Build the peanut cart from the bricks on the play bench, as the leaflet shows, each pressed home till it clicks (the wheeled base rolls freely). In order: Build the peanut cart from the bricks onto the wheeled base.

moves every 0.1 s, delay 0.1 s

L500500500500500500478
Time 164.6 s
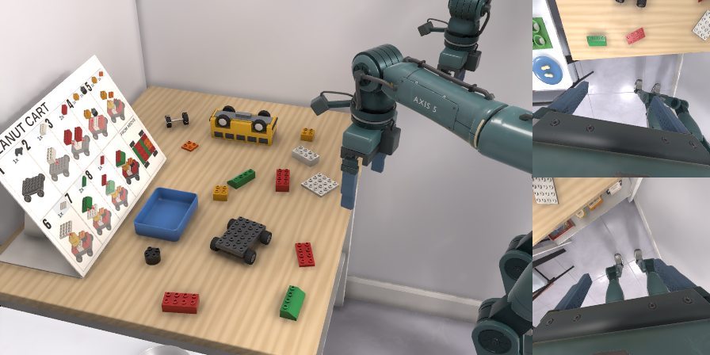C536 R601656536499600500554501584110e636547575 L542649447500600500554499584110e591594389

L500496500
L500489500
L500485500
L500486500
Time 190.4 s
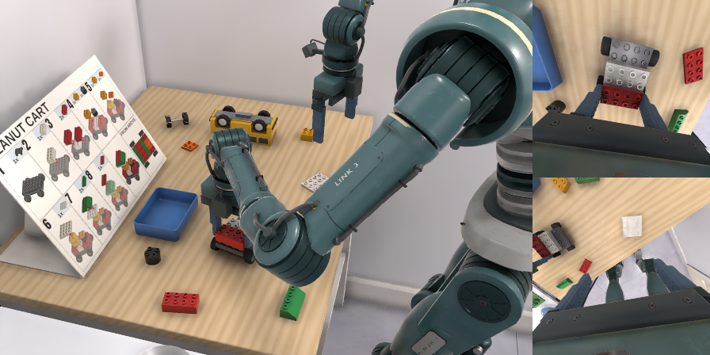C536 R536656507499600500562501579110e574547542 L486696468500600500587500451063e509636396

hold
L500501500
L500502499
L500503499
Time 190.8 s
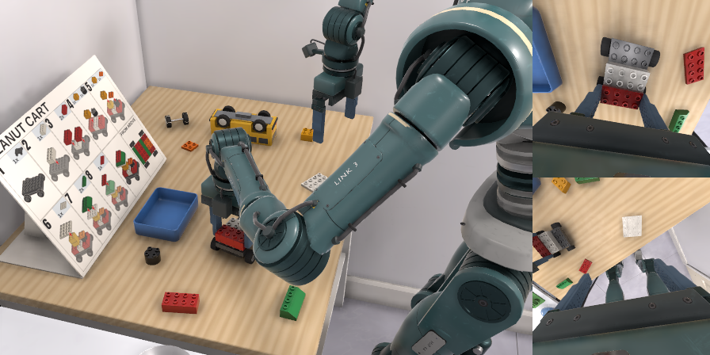C536 R536656507499600500562501579110e574547542 L486697468500600500587500451063e509636397

L500504500
L500507500
L500510500
L500514499
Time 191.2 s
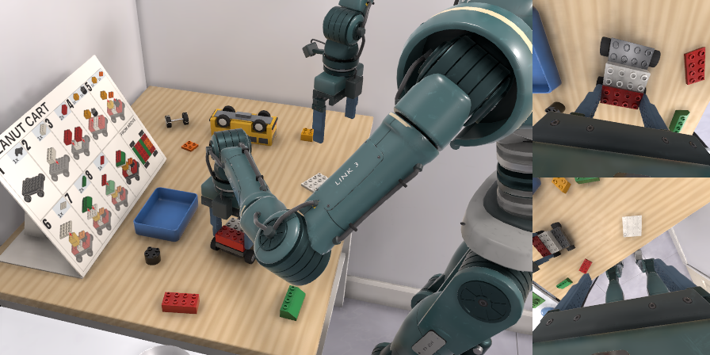C536 R536656507499600500562501579110e574547542 L486697468500600500587500451063e510636397

L500515499500500501500
L500514499
L499514499500500500500
L499514499501500499500
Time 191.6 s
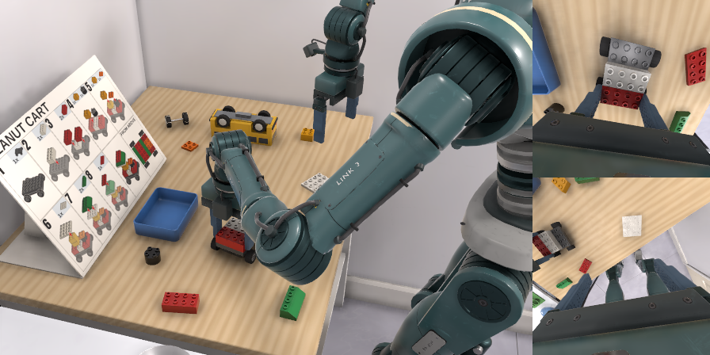C536 R536656507499600500562501579110e574547542 L486698468500600500587500451063e510637397

hold
L499514498500500501500
hold
L499514498499500501500
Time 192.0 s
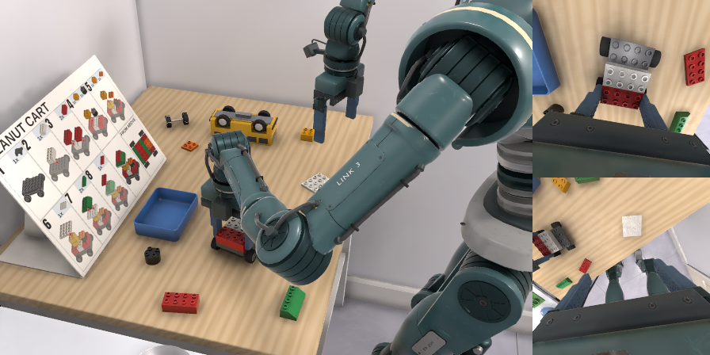C536 R536656507499600500562501579110e574547542 L486698468501600500587499451063e510637397

hold
hold
hold
L500509499
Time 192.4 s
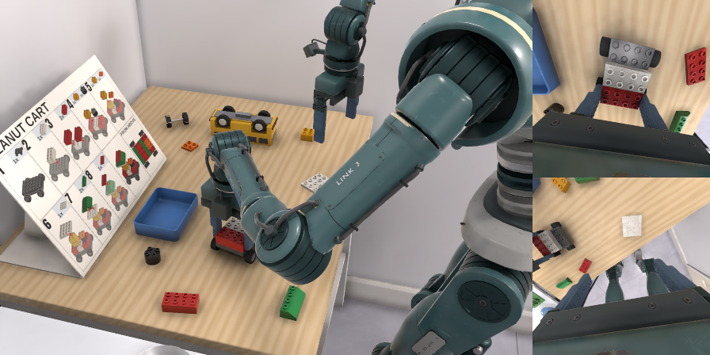C536 R536656507499600500562501579110e574547542 L486698468501600500587499451063e510637397

L500505499500500500500
L500503500
L500501500500500500514
hold
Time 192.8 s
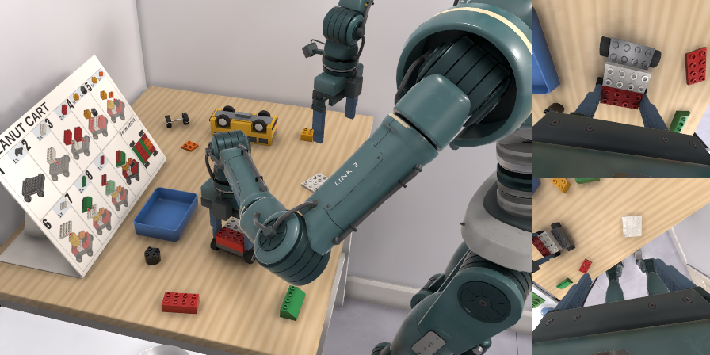C536 R536656507499600500562501579110e574547542 L486698468501600499587499451063e509637397

L501501500
hold
hold
hold
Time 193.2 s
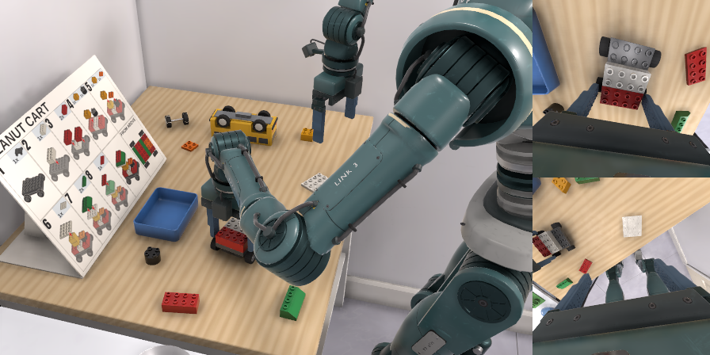C536 R536656507499600500562501579110e574547542 L486698468501600499587499451077e510637397

L500487500
L499473499500499500511
L493464491500497500500
L487465481500493500500
